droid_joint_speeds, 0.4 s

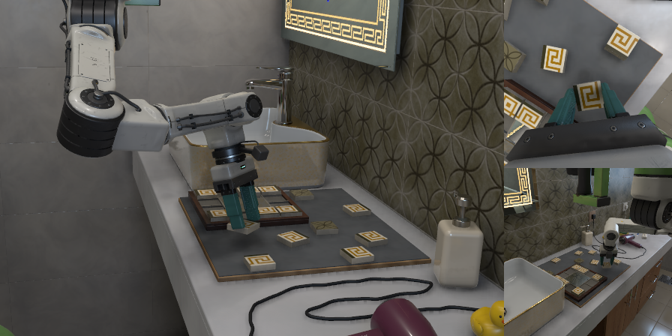R joints 95 70 -108 131 -134 87 80, 625 -162 865, 23 -20 -95, -65 -76 0, 49. Torso joints 449. Base. Camera 421 -1474 1349, 16 95 -27, 99 -15 3

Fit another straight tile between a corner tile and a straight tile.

[-0.52, -0.07, 0.09, 0.30, 0.02, 0.28, 0.09, 0.59, 0.000, 0.000, 0.000, 0.000]
